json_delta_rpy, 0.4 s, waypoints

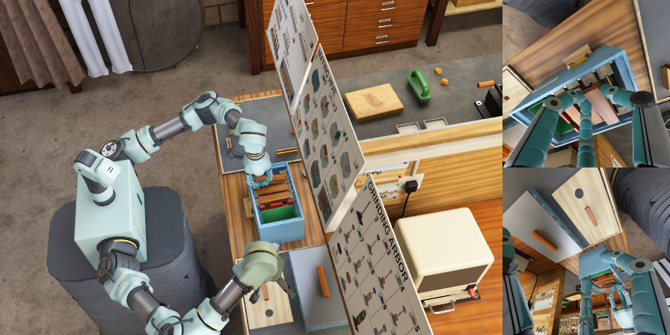R 484 -322 229, 13 34 -93, -50 84 23, 101, tips 0 -109 130, 29 16 146, -29 17 147. L 512 29 151, 3 -2 -100, -2 100 -2, 16, tips 0 32 147, 7 -4 147, -6 -4 147. Base. Camera 414 -936 1527, 5 60 -80, 98 -16 -7

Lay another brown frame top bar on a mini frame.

{"right": {"position": {"x": 0.0, "y": 0.2, "z": 0.0}, "rotation": {"roll": -0.1, "pitch": 0.3, "yaw": 0.1}, "thumb": {"thumb_x": 0.0, "thumb_y": -0.5, "thumb_z": 0.4}, "index": {"index_x": 0.2, "index_y": 0.2, "index_z": 0.0}, "middle": {"middle_x": 0.5, "middle_y": -0.2, "middle_z": -0.2}}, "left": {"position": {"x": 0.7, "y": 0.3, "z": -9.6}, "rotation": {"roll": 0.3, "pitch": 0.3, "yaw": 0.0}, "grip": 0.01, "thumb": {"thumb_x": 0.0, "thumb_y": -12.1, "thumb_z": -3.9}, "index": {"index_x": -5.5, "index_y": 7.8, "index_z": -4.7}, "middle": {"middle_x": 5.5, "middle_y": 7.1, "middle_z": -4.1}}, "base": {"forward": -0.2, "left": 0.4, "turn_left": 0.0}}
